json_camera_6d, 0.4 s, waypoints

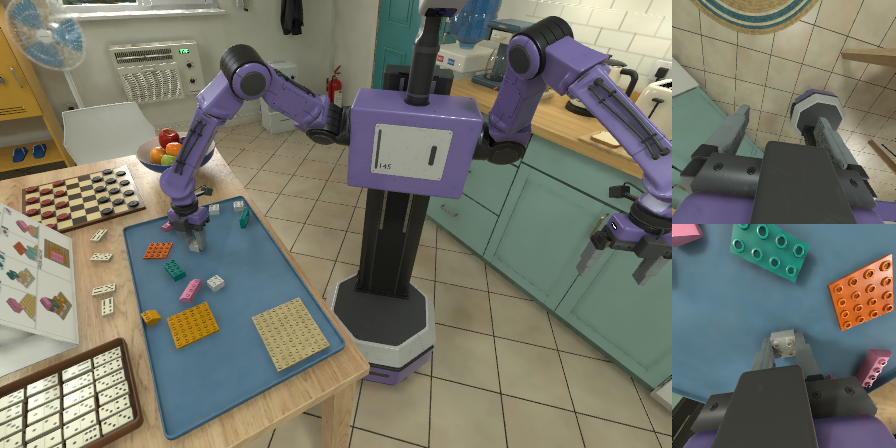R -413 56 1028, -3 78 62, -98 -16 15, 30. L 541 95 683, -3 79 62, -98 -14 12, 94. Base. Camera 720, 3 -78 -62
{"right": {"position": [-0.413, 0.056, 1.028], "rotation": [-0.217, 0.600, -0.770, -0.976, -0.157, 0.152], "gripper": 0.030}, "left": {"position": [0.541, 0.095, 0.683], "rotation": [-0.179, 0.604, -0.776, -0.983, -0.136, 0.121], "gripper": 0.094}, "base": [0.000, 0.000, 0.000]}

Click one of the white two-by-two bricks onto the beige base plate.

{"right": {"position": [-0.385, 0.038, 0.989], "rotation": [-0.156, 0.607, -0.779, -0.987, -0.121, 0.104], "gripper": 0.020}, "left": {"position": [0.542, 0.095, 0.683], "rotation": [-0.179, 0.604, -0.777, -0.983, -0.136, 0.121], "gripper": 0.094}, "base": [0.000, 0.000, 0.001]}
